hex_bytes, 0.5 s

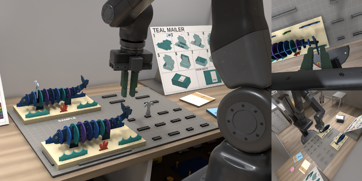R 7 328 860, 0 100 0, 92 0 38, 14. Base. Camera 487, 3 35 94, 100 -9 0

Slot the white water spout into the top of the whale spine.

9DC9F7714809803C77DEA800800800
